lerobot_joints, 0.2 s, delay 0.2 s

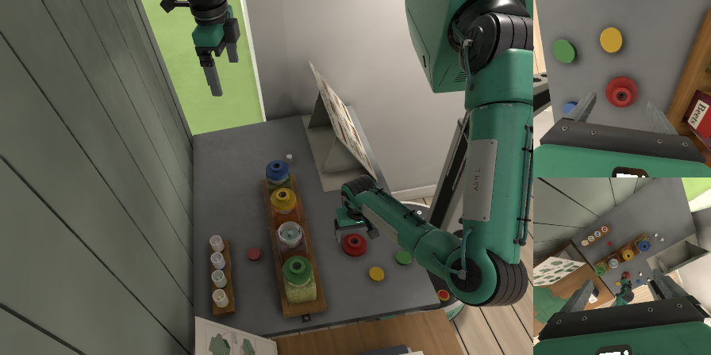R joints 120 -13 -110 57 129 -86 75, 594 187 613, 0 0 -100, -20 -98 0, 110. L joints 15 55 -69 117 34 -71 -19, 307 269 72, 0 1 -100, 99 12 0, 92. Torso joints 890. Base. Camera 430 874 1062, 11 -65 -75, -99 -2 -13
{"right_j1.pos": 120.0, "right_j2.pos": -13.4, "right_j3.pos": -110.1, "right_j4.pos": 56.6, "right_j5.pos": 128.9, "right_j6.pos": -85.7, "right_j7.pos": 74.8, "right_grip.pos": 100, "left_j1.pos": 15.0, "left_j2.pos": 55.4, "left_j3.pos": -68.7, "left_j4.pos": 117.0, "left_j5.pos": 33.9, "left_j6.pos": -71.3, "left_j7.pos": -19.3, "left_grip.pos": 84, "t1.pos": 890.5, "forward.pos": 0.0, "left.pos": 0.0, "turn_left.pos": 0.0}

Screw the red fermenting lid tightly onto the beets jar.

{"right_j1.pos": 120.0, "right_j2.pos": -13.4, "right_j3.pos": -110.1, "right_j4.pos": 56.5, "right_j5.pos": 128.9, "right_j6.pos": -85.7, "right_j7.pos": 74.8, "right_grip.pos": 100, "left_j1.pos": 14.4, "left_j2.pos": 54.2, "left_j3.pos": -68.7, "left_j4.pos": 115.2, "left_j5.pos": 32.7, "left_j6.pos": -70.4, "left_j7.pos": -18.0, "left_grip.pos": 84, "t1.pos": 890.4, "forward.pos": 0.0, "left.pos": 0.0, "turn_left.pos": 0.0}
